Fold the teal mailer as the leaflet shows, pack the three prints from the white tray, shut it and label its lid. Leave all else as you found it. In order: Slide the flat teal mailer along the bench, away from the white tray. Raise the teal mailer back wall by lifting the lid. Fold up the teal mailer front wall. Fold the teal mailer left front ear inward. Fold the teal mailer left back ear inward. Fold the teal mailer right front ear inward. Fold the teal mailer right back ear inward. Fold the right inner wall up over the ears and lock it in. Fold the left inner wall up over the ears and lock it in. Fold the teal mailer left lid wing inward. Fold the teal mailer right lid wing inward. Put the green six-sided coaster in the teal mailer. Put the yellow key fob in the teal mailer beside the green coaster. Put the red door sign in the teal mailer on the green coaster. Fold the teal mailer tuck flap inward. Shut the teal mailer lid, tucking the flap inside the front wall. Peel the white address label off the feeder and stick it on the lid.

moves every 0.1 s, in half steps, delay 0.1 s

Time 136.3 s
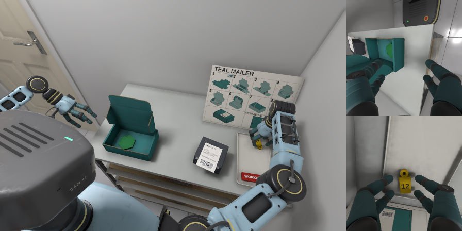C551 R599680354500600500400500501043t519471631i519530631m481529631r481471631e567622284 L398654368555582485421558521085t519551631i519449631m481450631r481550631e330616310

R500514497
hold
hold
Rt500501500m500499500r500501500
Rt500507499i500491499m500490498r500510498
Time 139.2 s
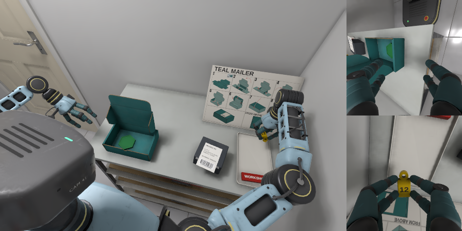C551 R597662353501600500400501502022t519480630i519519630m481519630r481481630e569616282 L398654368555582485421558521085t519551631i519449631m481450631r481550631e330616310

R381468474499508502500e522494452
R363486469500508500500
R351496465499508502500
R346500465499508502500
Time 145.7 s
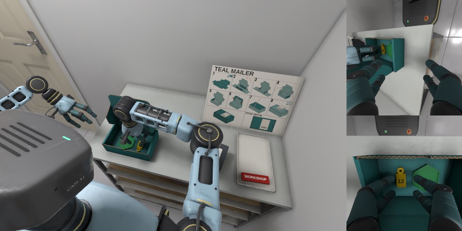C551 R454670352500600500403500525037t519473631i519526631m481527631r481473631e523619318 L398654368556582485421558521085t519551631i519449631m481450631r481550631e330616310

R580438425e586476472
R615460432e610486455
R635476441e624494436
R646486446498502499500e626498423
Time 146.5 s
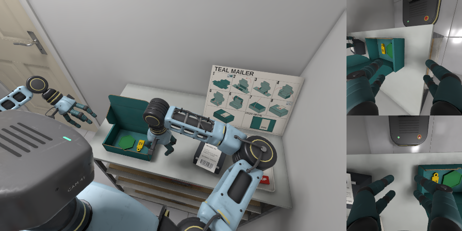C551 R487656333500600501404499529040t519472631i519528631m481528631r481472631e556615300 L398654368556582485421558521085t519551631i519449631m481450631r481550631e330616310

R654504462498568499500
R655506465498574499500
R656506463498578499500
R655506465498578499500
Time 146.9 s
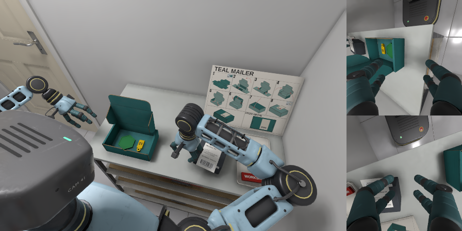C551 R512656327499600501420499560040t519472631i519528631m481528631r481472631e570616279 L398654368556582485421558521085t519551631i519449631m481450631r481550631e330616310

R656506463498578499500
R655506465498578499500
R655506465500578497500i500501500m500501500
R653508464500576497500
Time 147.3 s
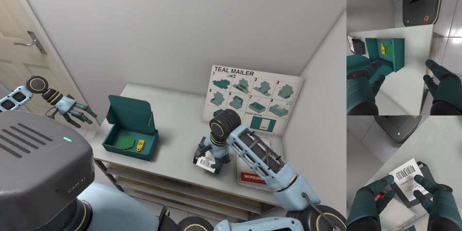C551 R537657322499600501452499588040t519472631i519528631m481528631r481472631e576615257 L398654368556582485421558521085t519551631i519449631m481450631r481550631e330616310

R653508464500572497500
R654510462498566499500
R649510466498562499500
R632508469500554497500
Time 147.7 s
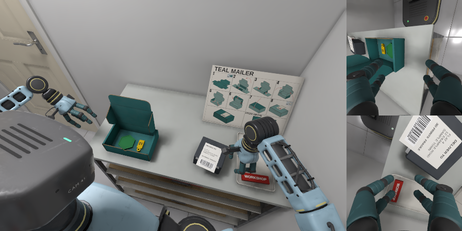C551 R562658317499600500491500600041t519472631i519529631m481528631r481472631e575613242 L398654368556582485421558521085t519551631i519449631m481450631r481550631e330616310

R606508475500542497500
R564504482500526497500
R533502489
hold
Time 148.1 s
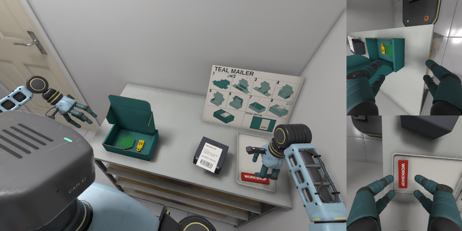C551 R580660313499600500517500599041t519472631i519529631m481529631r481472631e574613237 L398654368555582485421558521085t519551631i519449631m481450631r481550631e330616310

hold
hold
R507536497t500499500r500499500
R512574496i500501500m500501500
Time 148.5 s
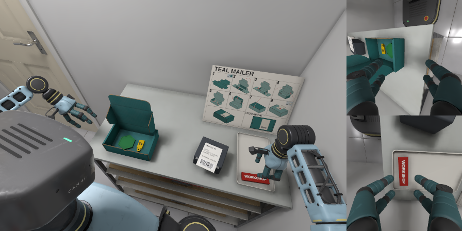C551 R582660312500600500519500598041t519472631i519529631m481529631r481472631e574613237 L398654368555582485421558521085t519551631i519449631m481450631r481550631e330616310

R516604494
R515608493
R509586494
R502556497
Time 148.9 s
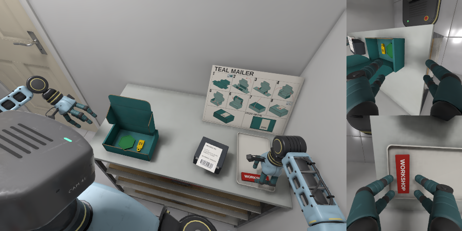C551 R584676312500600499519501598042t519471631i519529631m481529631r481471631e574613237 L398654368555582485421558521085t519551631i519449631m481450631r481550631e330616310

R500534497
R500522497501502498500i500499500m500499500
R499514494t500504499i500492498m500492498r500507499
R499508494t500502500i500498500m500498500r500502500
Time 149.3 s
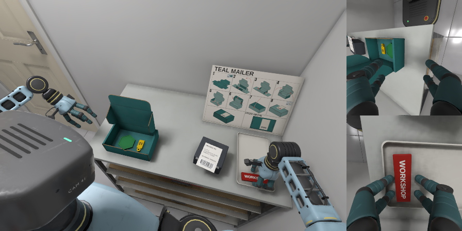C551 R584682312500600500519500598042t519471631i519529631m481529631r481471631e574614237 L398654368555582485421558521085t519551631i519449631m481450631r481550631e330616310

R499502494t500506499i500491498m500491498r500509498
Rt500500501i500501501m500502501r500499501
Ri500502501
Rt500501500i500499500m500498500r500502500
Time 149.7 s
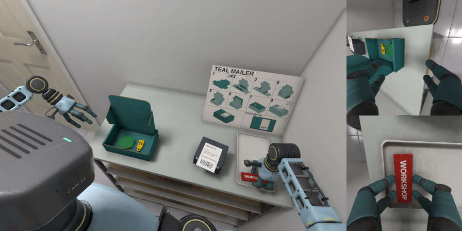C551 R584683311501600500520500598033t519475631i519524630m481525631r481475631e574614237 L398654368555582485421558521085t519551631i519449631m481450631r481550631e330616310

Rt500508498i500488497m500487497r500513497
Rt500515496i500478493m500477493r500522493
Rt500515495i500476491m500476491r500523491
Rr500523491
hold
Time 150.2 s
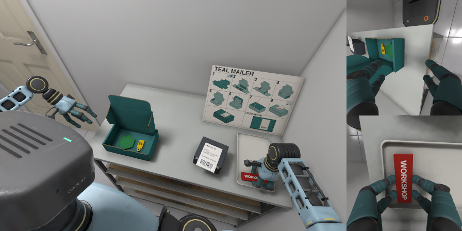C551 R584683311501600500520500598028t519477630i519522630m481522630r481478630e574614237 L398654368555582485421558521085t519551631i519449631m481450631r481550631e330616310

hold
R500494497 L503502502t500497500i500505500m500504500r500495500
R500486497 L505504506t500492501i500512501m500511501r500488501
R498480499 L507506510t500497500i500504500m500504500r500496500
R498472499 L509506511t500492500i500512500m500512500r500488500
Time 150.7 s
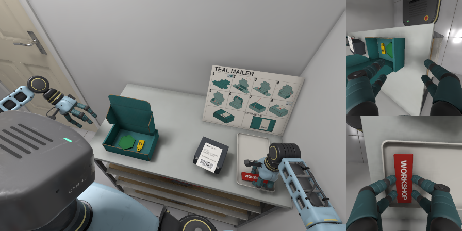C551 R584682311501600500520500598028t519477630i519522630m481522630r481478630e574614236 L399654368556582484421558521074t519546631i519456631m481455632r481544631e330617310

R498446499 L509508511t500499500i500503500m500502500r500497500
R498416499 L511508513t500492499i500512499m500511499r500488499
R493390500500496500500 L511508513t500498500i500502500m500502500r500498500
R479386502500490500500 L511508513t500496500
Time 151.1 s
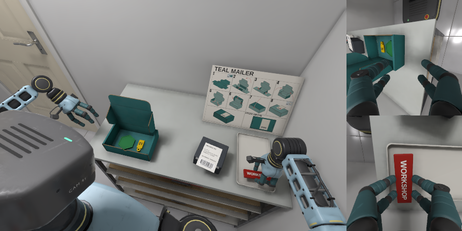C551 R584672311501600500520500598028t519477630i519522630m481522630r481478630e574613236 L401656371555582484421558521060t519540631i519464631m481463631r481536631e332619313

R449406510500476500500 L511508513i500497500r500503500
R417434517500462500500 L511508513t500496500i500501500m500501500r500499500
R388464523500448500500 L511508513t500496500i500508499m500507499r500492499
R370484528499440502500 L511508513t500496500i500504500m500505500r500496500
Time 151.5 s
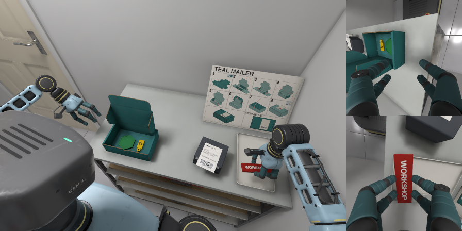C551 R576658313501600501506499600028t519477630i519522630m481522630r481478630e574612236 L403657373555582484421558521057t519537631i519463631m481463631r481536631e333621316

R359496530499434502500 L509508511t500496499i500505499m500506499r500495499
R353500531499434502500 L509508511502498501500t500490499i500512498m500513498r500488498
R352500530499432502500 L511508513t500498500i500504500m500504500r500496500
R352500530500432503500e501516599 L511508513t500493499i500511498m500511498r500489498
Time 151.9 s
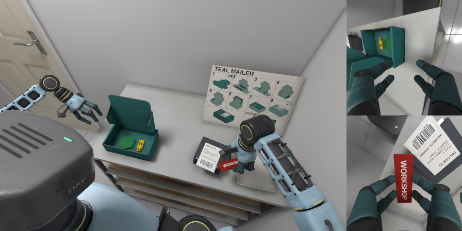C551 R553657318501600500470500595028t519477630i519522630m481522630r481478630e575614245 L404659375555582485421557521040t519530630i519473630m481473630r481527630e335623318

R352498530500432503500e494516609 L511508513t500499500i500501500m500501500r500499500
R352498532500432503500e485516622 L511508513t500494499i500507499m500508499r500493499
R352498532500432503500e475518629 L511508513t500499501i500501501m500501501r500499501
R350498531499432502500e463514635 L511508513t500494500i500508499m500508499r500492499
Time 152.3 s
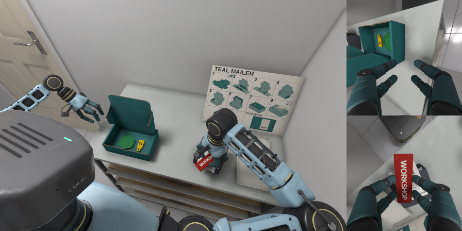C551 R529656324501600500437501577028t519477630i519522630m481522630r481478630e575617262 L406660378555582485421557521031t519526630i519478629m481479630r481522629e337625320

R352496530500432500500 L511508513t500500501i500499501m500499501r500501501
R352496530502432501500 L509508511t500495499i500507499m500507499r500493499
R352498530500436503500e424490628 L510508510t500497500i500499501m500499501r500501501
R352500532500444503500e416482619 L512506511501498498500t500496499i500504499m500504499r500496499
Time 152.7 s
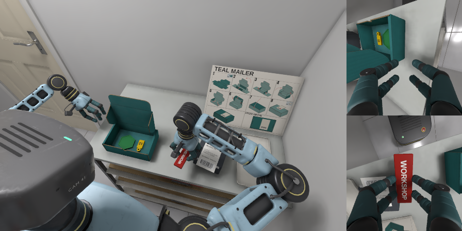C551 R505656329501600500412501548028t519477630i519522630m481522630r481478630e567619284 L408662380555582485421557521024t519522630i519482630m481483630r481518630e339627323

R352502535500458503500e403482613 L512506511t500498501i500500501m500500501r500500501
R353506538502472501500e392490605 L511506513t500497501i500502501m500502501r500498501
R355508539e385496593 L509508511t500497501m500501501
R356510540e379496581 L509506509t500499500i500500501m500501500r500499500
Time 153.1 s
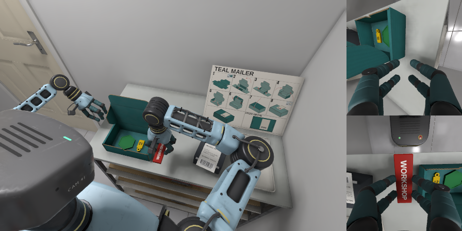C551 R482656335501600500404501527028t519477630i519522630m481522630r481478630e552616303 L410663382556582486421558520019t519518631i519484630m481484631r481516630e340628324

R362512547 Lt500494498i500509497m500510497r500491497
R367516556 L504500501t500496499i500504499m500504499r500496499
R381524570 Lt500492497i500511496m500511496r500490496
R395530585 Lt500502501i500496502m500495502r500504502
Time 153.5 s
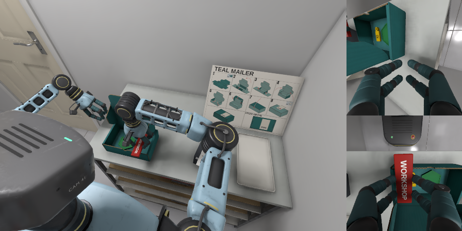C551 R459658344501600500403502525028t519477630i519522630m481522630r481478630e532616316 L410664384556582486421558520009t519514630i519489629m481489629r481511629e342629326

R418532589 L502498497i500495502m500494502
R436530580 Lt500504502
R460522553
R480512528
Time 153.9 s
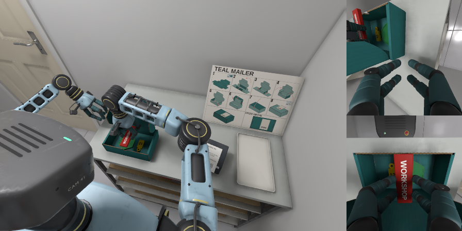C551 R446663358501600499403501525028t519477630i519522630m481522630r481478630e513616320 L410664384556582486421558520014t519515631i519486631m481485631r481514631e342629326

hold
hold
hold
hold
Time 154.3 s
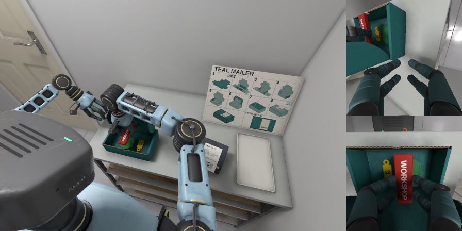C551 R444664360501600500403501525028t519477630i519522630m481522630r481478630e509617320 L411664384556582486421558520014t519516631i519485631m481485631r481515631e342629326

hold
hold
L504496498
hold
hold
L501498498
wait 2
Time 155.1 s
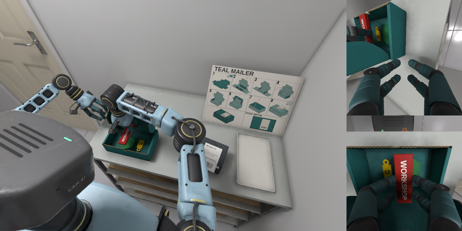C551 R444664360501600501403500525028t519477630i519522630m481522630r481478630e509617320 L411664384556582486421558520014t519516631i519485631m481485631r481515631e342629326

R501504496
R501510496
R501518496
R498524496500502500500
R494536498
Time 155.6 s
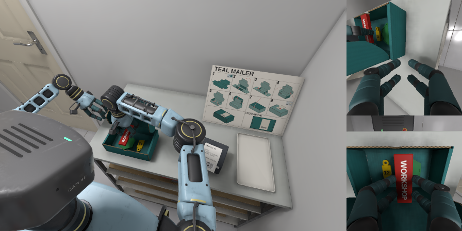C551 R444666360501600501403501525028t519477630i519522630m481522630r481478630e509617320 L411664384556582486421558520014t519516631i519485631m481485631r481515631e342629326

R488546499
R483558500e480518498
R480562503e472522498
R484548501
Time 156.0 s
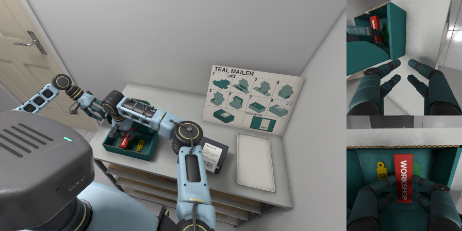C551 R442673360501600500403501526028t519477630i519522630m481522630r481478630e507621320 L411664384556582486421558520014t519516631i519485631m481485631r481515631e342629326

hold
hold
hold
hold
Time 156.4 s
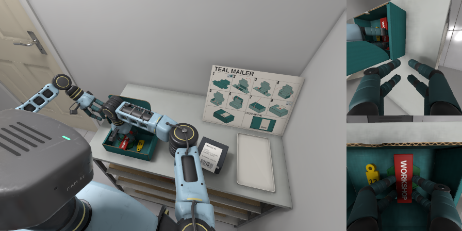C551 R440679361501600500403501526028t519477630i519522630m481522630r481478630e505623320 L411664384556582486421558520014t519516631i519485631m481485631r481515631e342629326

R501500498
R501504498
R501508498
R502512497
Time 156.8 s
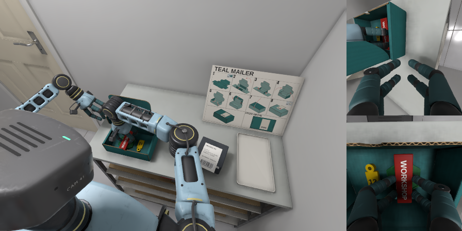C551 R440680361501600500403501526028t519477630i519522630m481522630r481478630e505623320 L411664384556582486421558520014t519516631i519485631m481485631r481515631e342629326

R502512497
R502498497
hold
R501498498
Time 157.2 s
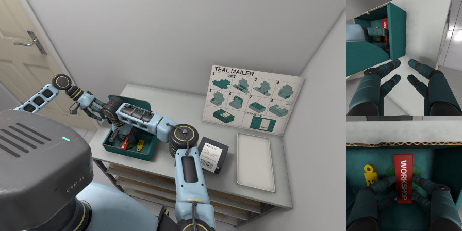C551 R440680360500600501403500526028t519477630i519522630m481522630r481478630e505623320 L411664384556582486421558521014t519516631i519485631m481485631r481515631e342629326

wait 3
Rt500512496i500480492m500479492r500521492
Rt500505498i500491497m500490497r500510497
Rt500499500i500501500m500501500r500499500
Rt500498500i500503500m500503500r500497500
Rt500496500i500504500m500504500r500496500
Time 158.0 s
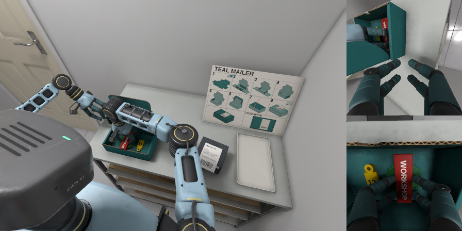C551 R440680361501600500403501526031t519476630i519523630m481524631r481476631e505623320 L411664384556582486421558520014t519516631i519485631m481485631r481515631e342629326

hold
Rt500498500i500503500m500503500r500497500
Rt500498500i500503500m500503500
Rt500498501i500503501r500498501
R502490497
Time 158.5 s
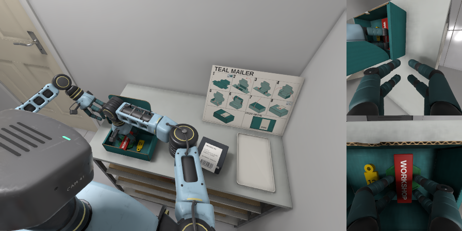C551 R440680361501600500403501526039t519472630i519527630m481528631r481472631e505623320 L411664384556582486421558520014t519516631i519485631m481485631r481515631e342629326

R502476497
R512448494r500499500
R523420489499500502500
R525404476
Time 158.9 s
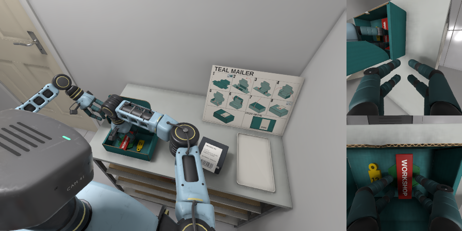C551 R441676360501600501403500526042t519471631i519529631m481529631r481471631e505622320 L411664384556582486421558520014t519516631i519485631m481485631r481515631e342629326

R515400462m500501501
R505422462
R500452473
hold
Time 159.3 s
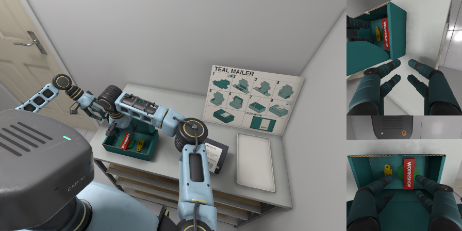C551 R443661355500600500403500526042t519471631i519529631m481530631r481470631e510616320 L411664384556582486421558521014t519516631i519485631m481485631r481515631e342629326

hold
hold
hold
B499502500
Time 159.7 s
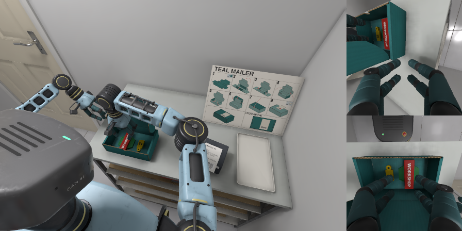C551 R443660355500600500403500526042t519471631i519529631m481530631r481470631e511615320 L411664384556582486421558520014t519516631i519485631m481485631r481515631e342629326

B494511500
B486523500
B481531500
B482530500
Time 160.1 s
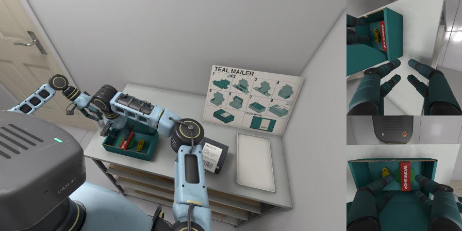C551 R437660353499600500404500526042t519471631i519529631m481530631r481470631e506615319 L405664382555582486421557520014t519516631i519485631m481485631r481515631e337629324

B489519500
hold
hold
hold
